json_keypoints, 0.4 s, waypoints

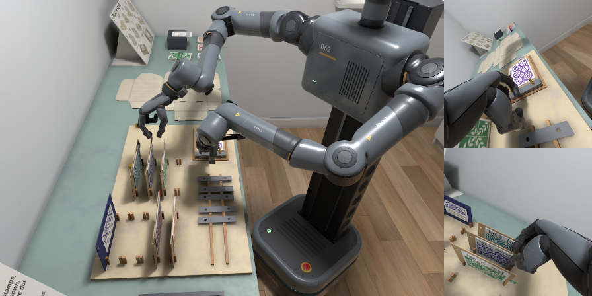R 585 -315 166, 16 23 -96, 83 -56 0, 14, tips 17 32 123, 25 62 124, 6 62 124, -13 40 66. L 441 -206 74, -1 0 -100, 40 92 0, 13, tips 17 -26 108, 26 -66 109, 6 -44 75, -13 -40 67. Base. Camera 924 459 814, -48 -59 -65, -80 60 3
{"right": {"points": [565.5, -342.8, 280.8, 570.6, -305.6, 165.6, 598.8, -324.7, 165.7], "thumb": [16.9, 31.5, 123.0], "index": [24.9, 62.3, 124.2], "middle": [5.6, 61.8, 124.4], "ring": [-13.1, 40.4, 66.5]}, "left": {"points": [441.2, -206.1, 193.7, 447.0, -191.0, 73.7, 434.1, -221.1, 73.7], "thumb": [17.0, -25.8, 107.6], "index": [25.7, -66.3, 108.8], "middle": [5.6, -44.0, 74.7], "ring": [-13.1, -40.2, 67.1]}, "base": [0.0, 0.0, 0.000]}

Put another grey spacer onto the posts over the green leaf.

{"right": {"points": [543.1, -327.1, 261.3, 548.0, -289.9, 146.0, 576.6, -309.3, 146.1], "thumb": [17.0, 31.4, 123.1], "index": [25.4, 63.0, 124.3], "ring": [-13.3, 40.4, 66.6]}, "left": {"points": [496.4, -116.3, 194.1, 502.2, -100.5, 74.2, 489.1, -130.9, 74.1], "thumb": [17.1, -25.7, 107.6], "index": [25.3, -66.0, 108.8], "middle": [5.6, -44.0, 74.8], "ring": [-13.2, -40.4, 66.7]}}
